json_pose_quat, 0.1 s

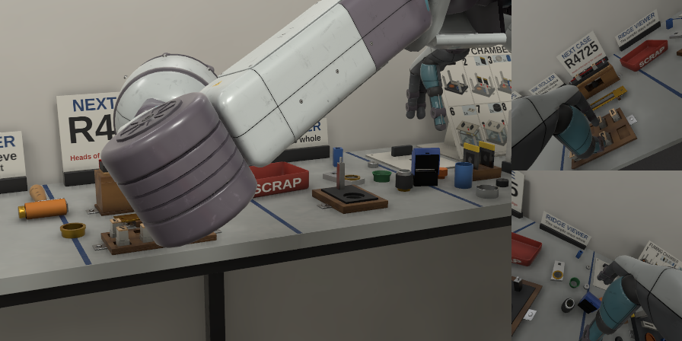R 601 10 961, 0 0 -100, 100 0 0, 119, tips 21 -14 152, 30 130 154, 6 130 155. L 380 550 872, 4 1 -100, -96 -28 -4, 13, tips 21 -35 153, 23 -81 155, 9 -55 93. Base. Camera -892 609 1240, 96 -15 -24, -16 -99 -1
{"right": {"position": [0.601, 0.010, 0.961], "rotation": [0.000, -0.707, -0.707, 0.000], "gripper": 0.119, "thumb": [0.021, -0.014, 0.152], "index": [0.030, 0.130, 0.154], "middle": [0.006, 0.130, 0.155]}, "left": {"position": [0.380, 0.550, 0.872], "rotation": [0.014, -0.801, 0.598, -0.012], "gripper": 0.013, "thumb": [0.021, -0.035, 0.153], "index": [0.023, -0.081, 0.155], "middle": [0.009, -0.055, 0.093]}, "base": [0.000, 0.000, 0.000]}

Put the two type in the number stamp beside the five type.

{"left": {"position": [0.380, 0.550, 0.868]}}
